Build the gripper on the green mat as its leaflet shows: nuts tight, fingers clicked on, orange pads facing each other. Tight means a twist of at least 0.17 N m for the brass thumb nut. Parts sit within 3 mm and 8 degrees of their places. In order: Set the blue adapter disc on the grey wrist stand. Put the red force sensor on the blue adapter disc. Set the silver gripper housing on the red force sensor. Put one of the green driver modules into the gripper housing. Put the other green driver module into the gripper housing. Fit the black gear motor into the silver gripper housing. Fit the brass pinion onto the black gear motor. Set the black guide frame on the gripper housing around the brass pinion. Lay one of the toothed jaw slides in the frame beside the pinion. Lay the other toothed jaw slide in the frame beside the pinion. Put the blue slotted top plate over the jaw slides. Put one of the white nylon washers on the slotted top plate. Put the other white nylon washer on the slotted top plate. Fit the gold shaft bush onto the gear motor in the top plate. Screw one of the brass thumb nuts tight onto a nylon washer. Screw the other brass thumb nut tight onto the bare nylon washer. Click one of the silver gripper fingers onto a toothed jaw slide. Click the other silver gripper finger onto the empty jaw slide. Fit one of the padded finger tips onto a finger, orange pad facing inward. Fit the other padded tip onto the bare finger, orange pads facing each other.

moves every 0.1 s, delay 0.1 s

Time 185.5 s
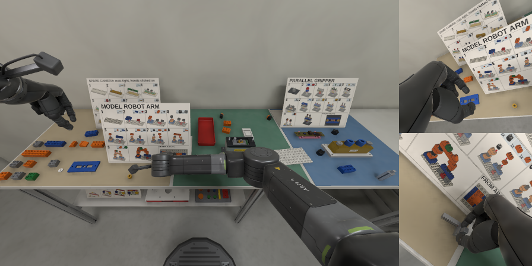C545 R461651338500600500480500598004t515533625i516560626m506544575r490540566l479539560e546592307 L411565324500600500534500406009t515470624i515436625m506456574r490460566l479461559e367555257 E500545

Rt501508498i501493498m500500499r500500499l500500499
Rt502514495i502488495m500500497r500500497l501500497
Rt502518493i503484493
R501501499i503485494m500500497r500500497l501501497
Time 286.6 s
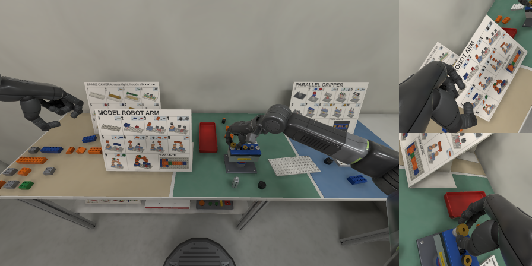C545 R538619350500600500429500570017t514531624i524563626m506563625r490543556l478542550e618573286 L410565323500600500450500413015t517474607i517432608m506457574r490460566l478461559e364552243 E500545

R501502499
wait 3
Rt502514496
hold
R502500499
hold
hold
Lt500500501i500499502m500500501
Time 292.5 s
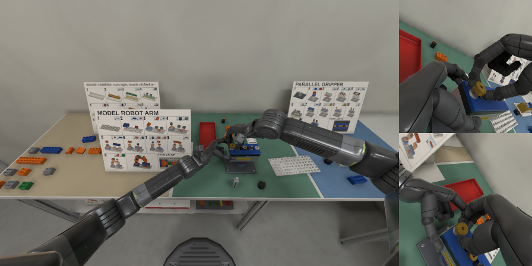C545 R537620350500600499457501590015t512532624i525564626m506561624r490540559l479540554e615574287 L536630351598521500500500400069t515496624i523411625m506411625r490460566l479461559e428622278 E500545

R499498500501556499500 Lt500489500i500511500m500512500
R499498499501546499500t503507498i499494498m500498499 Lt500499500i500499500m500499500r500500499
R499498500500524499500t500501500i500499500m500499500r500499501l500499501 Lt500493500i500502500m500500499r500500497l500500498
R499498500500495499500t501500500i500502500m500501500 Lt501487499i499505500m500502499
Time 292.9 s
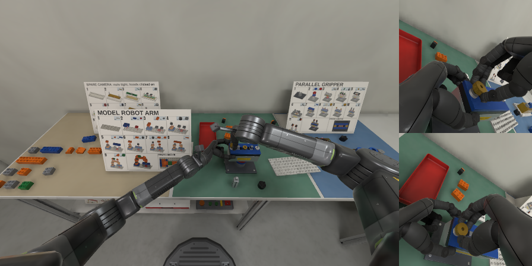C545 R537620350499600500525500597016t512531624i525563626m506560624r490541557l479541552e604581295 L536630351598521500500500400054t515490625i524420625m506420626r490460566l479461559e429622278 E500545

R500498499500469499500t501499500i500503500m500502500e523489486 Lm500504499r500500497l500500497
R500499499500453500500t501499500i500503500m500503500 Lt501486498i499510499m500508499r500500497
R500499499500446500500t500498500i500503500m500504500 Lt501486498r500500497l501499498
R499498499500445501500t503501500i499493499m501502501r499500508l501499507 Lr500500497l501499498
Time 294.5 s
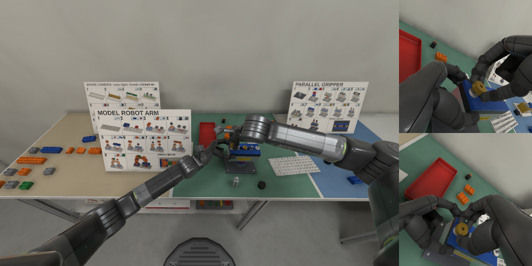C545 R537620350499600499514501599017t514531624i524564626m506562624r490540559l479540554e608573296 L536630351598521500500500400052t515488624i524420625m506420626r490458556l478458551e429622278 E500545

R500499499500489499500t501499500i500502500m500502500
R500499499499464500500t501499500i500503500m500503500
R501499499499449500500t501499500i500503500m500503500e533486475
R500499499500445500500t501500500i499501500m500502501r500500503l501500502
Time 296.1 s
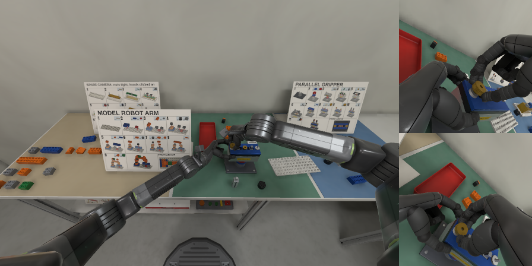C545 R537620350499600500498500600016t514531624i524564626m507561624r490540562l479539556e611573293 L536630351598521500500500400053t515488624i524420625m506421625r490458556l478458551e429622278 E500545

R499498499500521499500r500500497l500500498
hold
Rm499497499r500501498l500501498
Rt503510498i499493498m499499500
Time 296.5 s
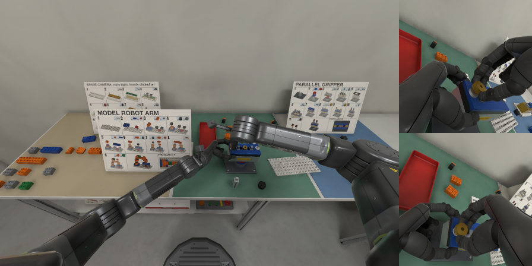C545 R537620350500600500534500594016t514531624i524564626m507561624r490540559l479540553e603576298 L537630351598521500500500400053t515488624i524420625m506420626r490458556l478458551e429622277 E500545

R499498500t502506499i499495499m500499500
R498499501500497500500t500502500i500499500m501500500r500499500l500500501
R497499502500488500500t500500499i500501500m501501500r500499501l500499501
R497499501500471500500t500500499i500502500m500502500e520491487
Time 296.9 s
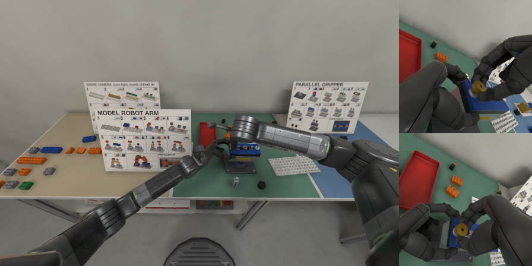C545 R537620351500600500531500595019t514529625i524563626m506561625r491540558l479540553e603576298 L536630351598521500500500400052t515488624i524420625m506420626r490458556l478458551e429622278 E500545

R498499500500455500500t501500500i500503500m500502500
R499499499500447500500t501499500i500503500m500502500
R500499499500445501500t501501500i499494499m500497500r499501508l500500506
R500499499500449501500e518483486
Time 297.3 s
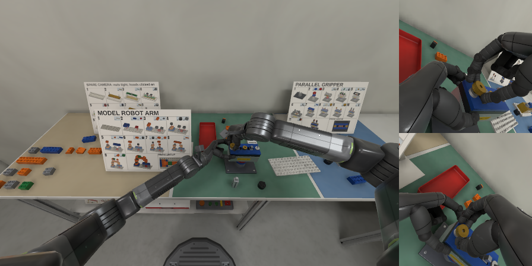C545 R536621351501600499472501596024t515526625i524566626m507564625r491540559l479539553e612572292 L536630351598521500500500400052t515488624i524420625m506420626r490458556l478458551e429622278 E500545

R499498500501453501500m500496501
R498498500501469501500t500503500i500499500m500501500
R499498499500489501500t500509498i499497499m500499499r500500499l501500500
R499499498500514501500t500515496i499495498m500497497r500500497l501500497e500507498
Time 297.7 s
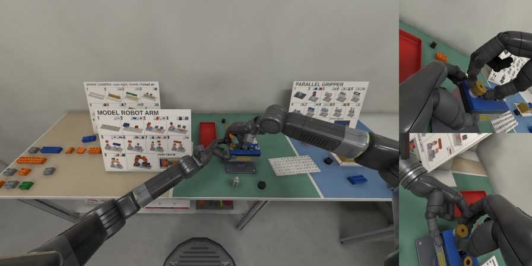C545 R536620351500600500428500569020t516526625i524562626m506561625r490540566l478539559e617567288 L536630351598521500500500400052t515488624i524420625m506420626r490458556l478458551e428622277 E500545

R499499498500533500500t499512497m500496498
R499499499500546500500t500511497i499494498m499495498r500500497
R499498500500552500500t502512497i499493498m499494498r500500497l501500498
R499498500500555500500t502514497l501501498
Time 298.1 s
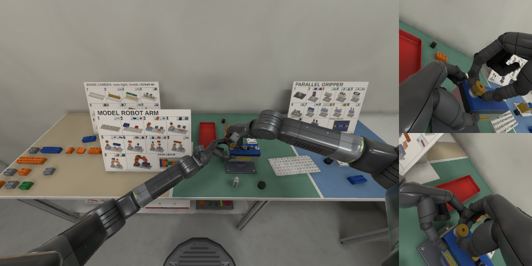C545 R537621351500600500465500594018t514529624i524562625m506561624r490540563l479539556e615570289 L536630351598521500500500400052t515488624i524420625m506420626r490458556l478458551e428622278 E500545

R498498500501556499500t503515496i499492498m500494498r500500497l500501498
R498498499501545499500t501508498i499496499m500497499r500500499l500500499
Rt500501500i500501500m500500499r500500501l500499501
R499499499500495499500t501499500i500502500m500501500
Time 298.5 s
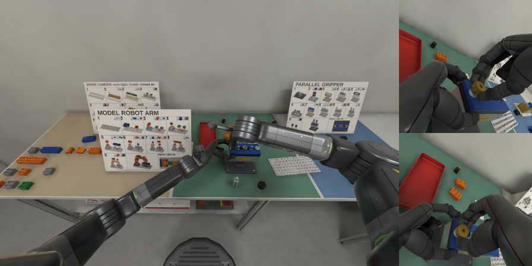C545 R537620351500600501530500595018t513528624i524561625m506561625r490540560l479540554e604576297 L537630351598521500500500400052t515488624i524420625m506420626r490458556l478458551e429622278 E500545

R499499499499468499500t501499500i500503500m500502500
R500499498499452500500t502499499i500503500m500502500e531487477
R500499499500445500500t501498500i500503500m500503500
R500499499500446501500t501502500i500496500m500496501r500500504l500500504e525483480
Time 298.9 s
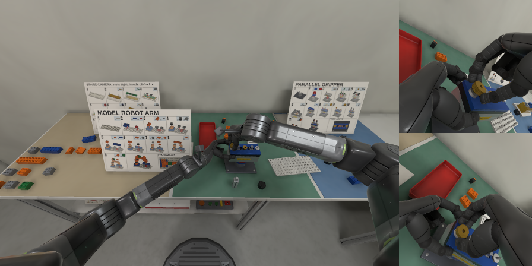C545 R537621351501600500487501599023t514526624i524564625m506563625r490540562l479539555e610574294 L536630351598521500500500400052t515488624i524420625m506420626r490458556l478458551e429622278 E500545

R499498499500450501500t501501500i500496500m500497501
R499498500500455501500i500495500m500496500e509482495
R498498500501473501500t501503500i500499500
R499498500501493501500t501508499i499496499m500497499r500500499l500500499
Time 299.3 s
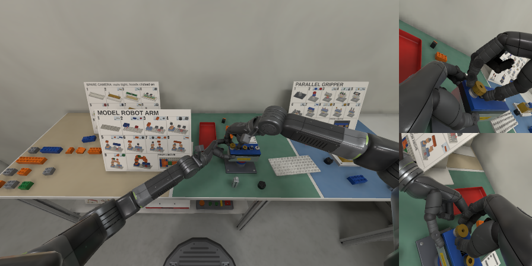C545 R536620351501600500430501572020t515526624i524562626m506560626r490540566l478539559e616567288 L536630351598521500500500400052t515488624i524420625m506420626r490458556l478458551e428622277 E500545

R499499498500516501500t500514497i499494498m500495498r500500497l501500497
R500499498499533500500t500511497i499495498m500496498
R499499499500544500500t501511497i499494498m500494498r500500497l501501497
R499499499500550500500i499493498r500500497
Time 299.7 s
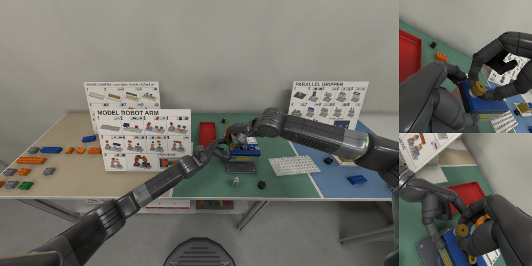C545 R537620351500600500450501587017t514529624i524562625m506560625r490540563l479539557e616567289 L536630351598521500500500400052t515488624i524420625m506420626r490458556l478458551e428622277 E500545

R498499499500554500500t502512497m500493497l500500498e474509523
R498498499500556500500t502514497i499492498m500493497r500500497l500500498
R498498499501546499500t501508498i499496499m500496498r500500499l500500499
R498498499501523499500t500501500i499500500m499500500r500500501l500500501
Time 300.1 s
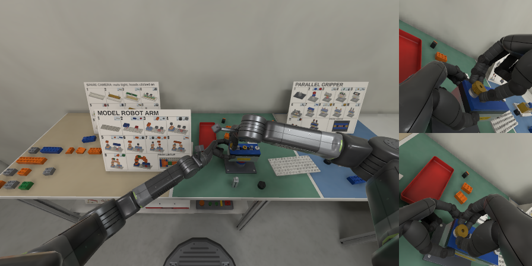C545 R537621351499600500520500598017t514528624i524561625m507560625r490540560l479540554e608571296 L536630351598521500500500400052t515488624i524420625m506420626r490458556l478458551e429622278 E500545

R498499499500495499500t501499500i500502500m500501500
R498499499499468499500t501499500i500503500m500502500e521491486
R499499498499452500500t502499500i500503500m500502500
R500499498500446500500t501498500i500503500m500503500
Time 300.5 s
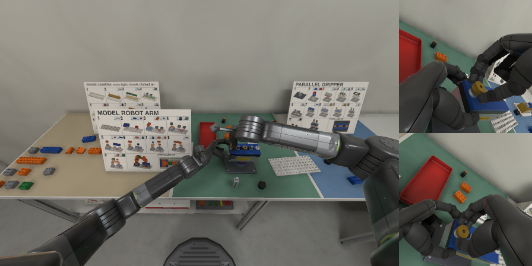C545 R537620351501600500505500600022t514526625i524563625m506562625r490540561l478540555e607571297 L536630351598521500500500400052t515488624i524420625m506420626r490458556l478458551e429622277 E500545

R500499499500447501500t501503500i500495500m500499500r500500505l500499504e523485480
R499499500500450501500t501503500m500499500
R499498500500456501500t501502500m500499500
R499498500501472501500t500506499i499498499m500498499e503492498
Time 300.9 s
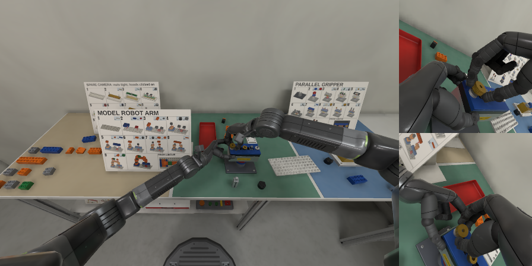C545 R536621351501600500440501580021t515526625i524562626m506562626r490540566l478539559e616566289 L536630351598521500500500400052t515488624i524420625m506420626r490458556l478458551e428622278 E500545

R500498500501492501500t500511497i499496498m500496498r500501498l501501499
R500499499500515500500t500515496i498494497m500494497r500500497l501501497e500506499
R499498498500533500500m500495498
R499498499500545500500i498492498r500500497l501500498
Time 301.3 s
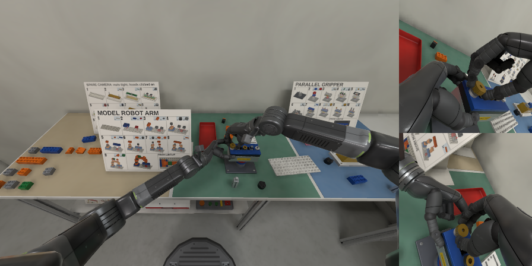C545 R537621351500600500438500578018t515529624i524562625m506561625r490540564l479540557e617565288 L536630351598521500500500400052t515488624i524420625m506420626r490458556l478458551e429622277 E500545

R499498499500551500500t501511497i499493498r500500497l500500498
R499498500500554500500t502512497l500500498
R499498500500556500500t502514497i499492498m499494498r500500497l500500498
R498498499501546499500t501508498i499496499m500497499r500500499
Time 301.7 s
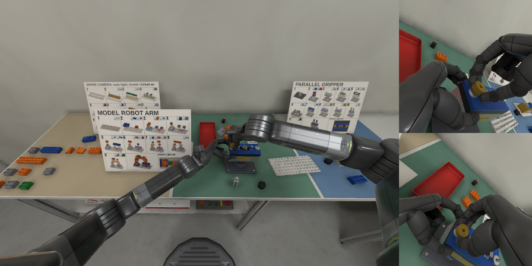C545 R537621351499600500501500600018t514529624i524561625m507561625r490540561l479540555e611570293 L536630351598521500500500400052t515488624i524420625m506420626r490458556l478458551e429622278 E500545

R498498499501523499500t500501500i499500500m501500500r500500501l500500501
R499498499500495499500t500499500i500502500m500501500
R499499499499468500500t501499500i500502500m500502500
R499499499499452500500t501499500i500503500m500502500e531487477
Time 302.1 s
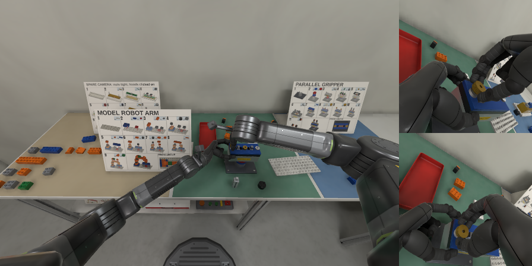C545 R537620351500600500522500598021t514526625i524562626m507562625r490540561l479540555e604573298 L537630351598521500500500400052t515488624i524420625m506420626r490458556l478458551e429622277 E500545

R500499499500445500500t500498500i500503500m500503500
R500499499500446500500t501503500i500494500m500495500r500500505l500499504
R500499499501450501500i500494500m500495500e515485487
R499498499501456501500t501503500i500494500
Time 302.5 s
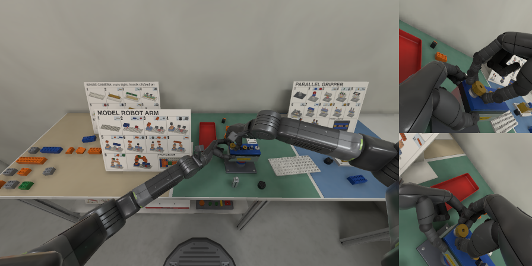C545 R536621351501600499453501588021t515526625i524562626m507562625r490540564l479539557e615568290 L536630351598521500500500400052t515488624i524420625m506420626r490458556l478458551e428622278 E500545

R499498500501473501500t500505499i499497499m500500499
R499499500500492501500t500511497i499494497m499498498r500501498l501500499
R499499499499515501500t500516496i498492497m499495498r500500497l501500497e499508499
R499499498500533500500t500517495m500494498
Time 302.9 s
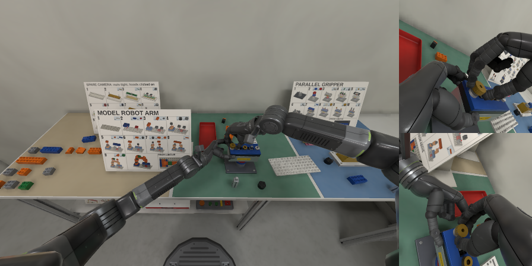C545 R537621351500600500430500571018t516528625i524561626m506560625r490540565l479539559e617565288 L536630351598521500500500400052t515488624i524420625m506420626r490458556l478458551e429622277 E500545

R499499499500545500500i498491497r500500497l501500497
R499498499500551500500t502515496r500500497
R499498500500555500500l501501498
R499498500501556499500r499500497l500500498
